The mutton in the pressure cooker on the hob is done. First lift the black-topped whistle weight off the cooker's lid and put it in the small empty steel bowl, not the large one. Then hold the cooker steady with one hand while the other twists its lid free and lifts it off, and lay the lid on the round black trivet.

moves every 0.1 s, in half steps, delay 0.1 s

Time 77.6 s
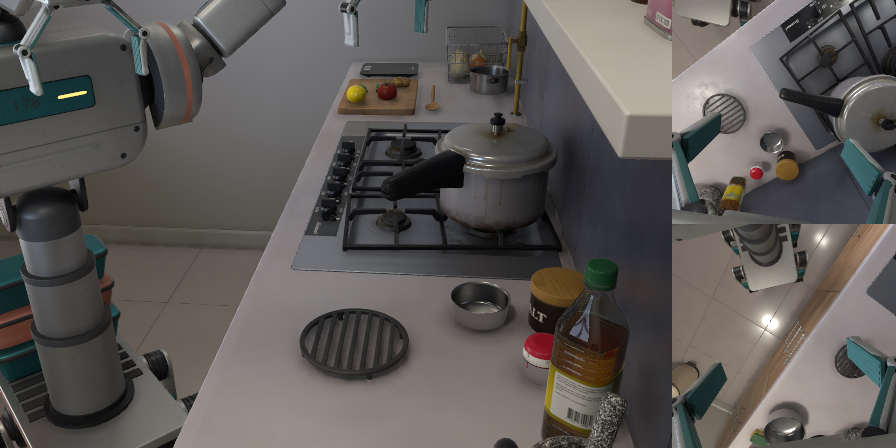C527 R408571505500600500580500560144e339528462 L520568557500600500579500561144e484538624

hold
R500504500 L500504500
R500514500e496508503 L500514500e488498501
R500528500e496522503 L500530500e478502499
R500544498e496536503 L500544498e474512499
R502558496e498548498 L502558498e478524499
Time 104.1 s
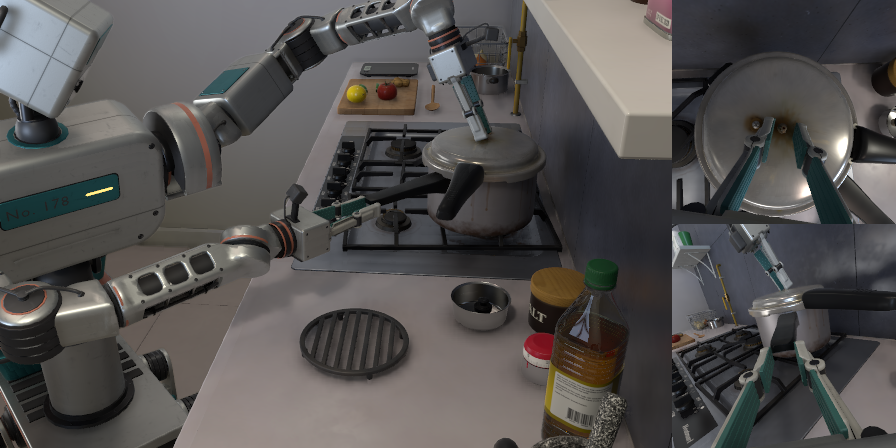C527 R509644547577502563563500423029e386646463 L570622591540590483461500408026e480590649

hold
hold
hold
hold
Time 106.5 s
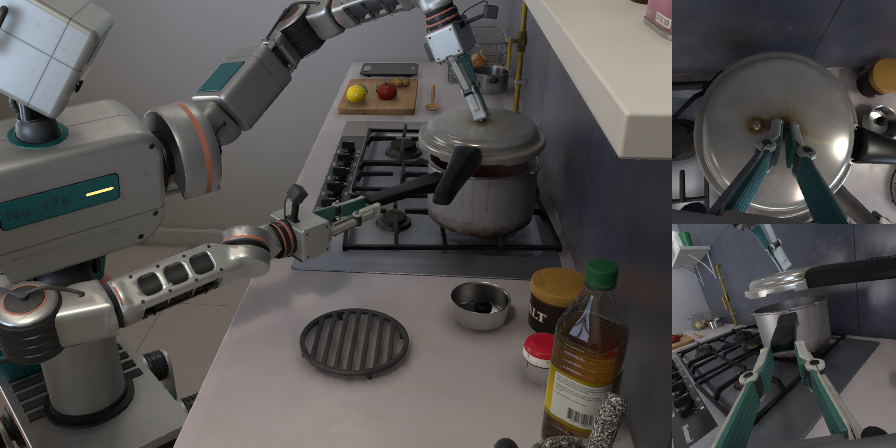C527 R509644546577502563563500423029e386646462 L567610584539591484461501408006e478580643

L440492394e508480469
R500498500 L438494394
L441496392
R498500498 L439498392
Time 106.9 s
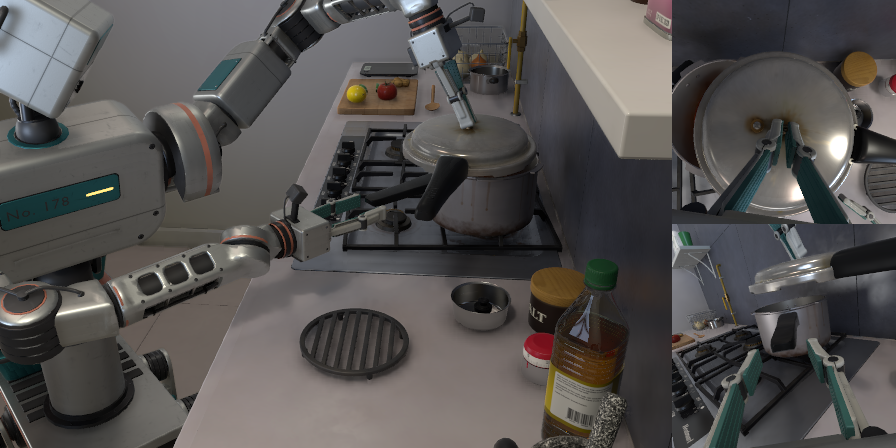C527 R509644547577502563563500423060e386646462 L557608565540590484461501408006e479575637

R487500490 L438502394
R472500480 L436508395
R450498466 L434516397
R426498461 L432522399e510484451
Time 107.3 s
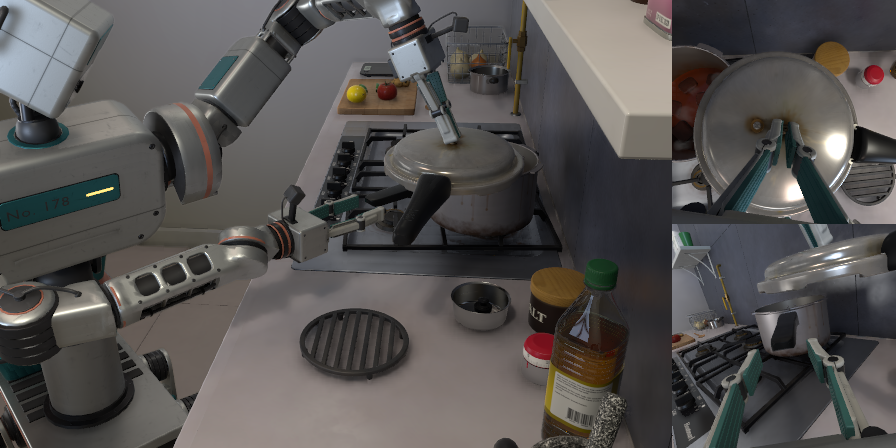C527 R508644545577502563563500423060e385645460 L547609547540590484461501408006e479570628

R404492478498498502500 L431530403
R387486504 L431536407
R380484530498498504500 L430542413
R378486539497500506500 L430548417496500500500
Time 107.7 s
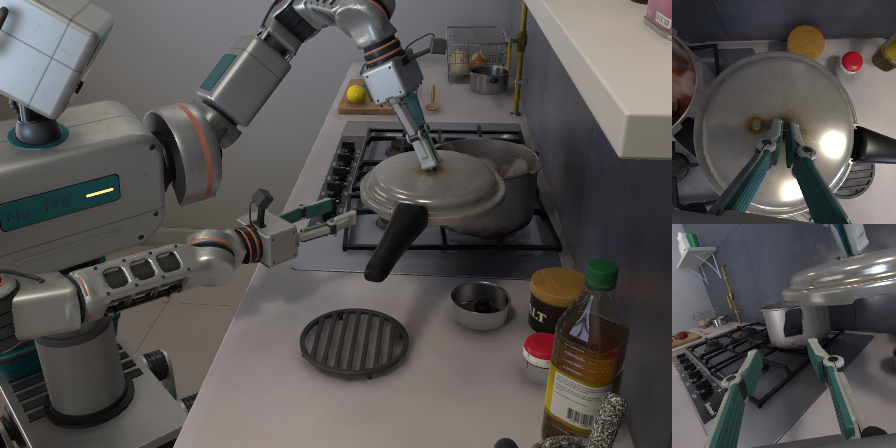C527 R493642541577502564564500423060e377629447 L535614530540590484461501408006e480566619

R384488542495500505500 L431554419e521500446
R396488540 L431558419e529510443
R417490532496500503500 L431560421e538520440
R441494525 L431562423e536524436
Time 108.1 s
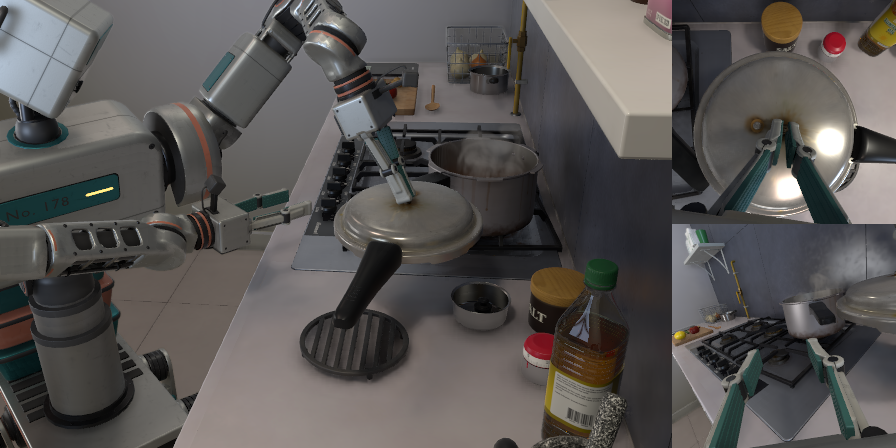C527 R475640547577505563563500423060e372606446 L525622517541590484461501408006e483565609

R464496516 L431562423e535526430
R483498508 L433560425496500501500e532528423
R494498503500498500500 L438556430e531532425
L443548437e525530428
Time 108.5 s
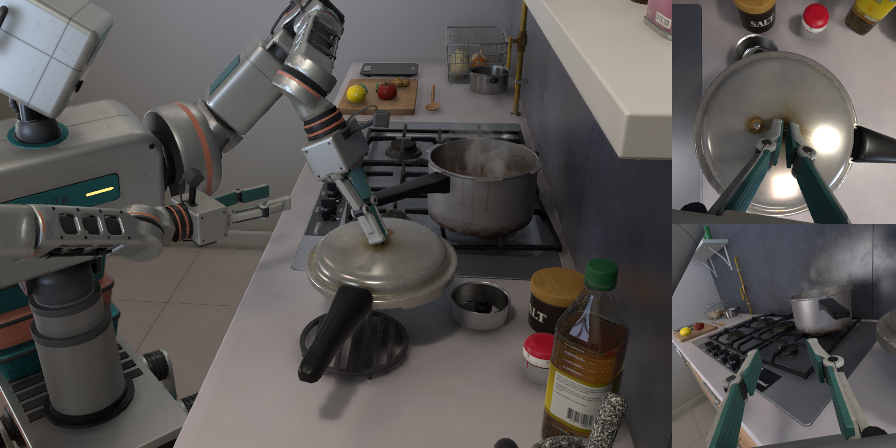C527 R465639551578507563563500422060e370600447 L511635502541590484462501408006e488568596

L456538450e523530444
L468526464e519528458
L482512482e515522478
hold
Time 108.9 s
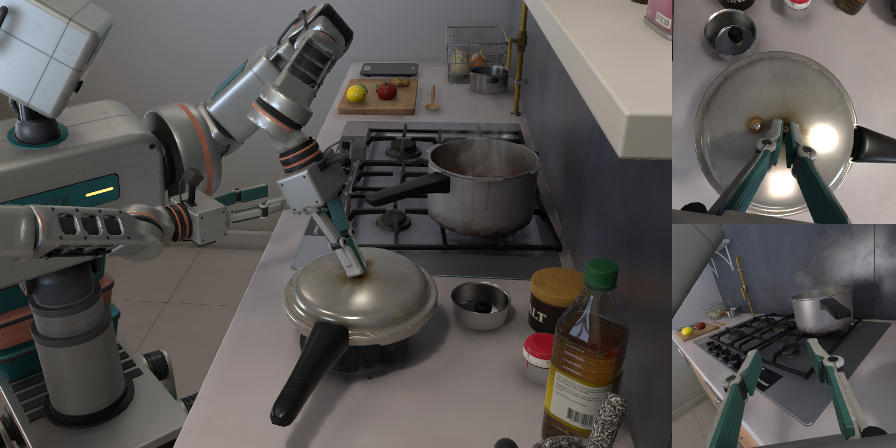C527 R465639551577507563564500423060e370600446 L503643493541590484462501408006e492573585

hold
L498496500
hold
hold
L498508504
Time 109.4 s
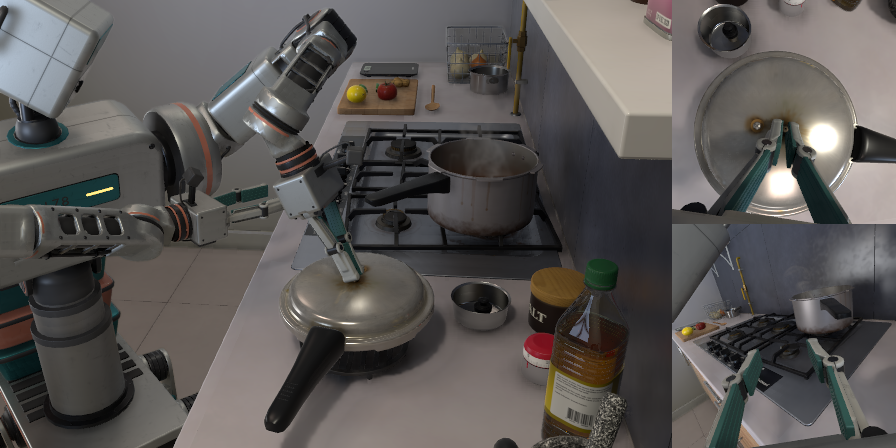C527 R465639551577507563564500423060e370600446 L502644491540590484461501408006e493574584

L497522510
L496542516
L496554518
L496554518
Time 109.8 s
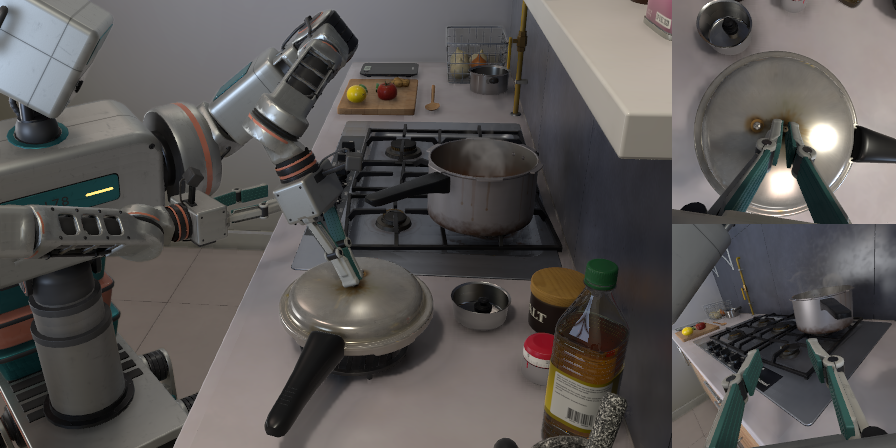C527 R465639551577507563564500423060e370600446 L502647493540590484462500408006e494575585

L494548513
L497538510
L497530506e510518497
L498526504e510518497
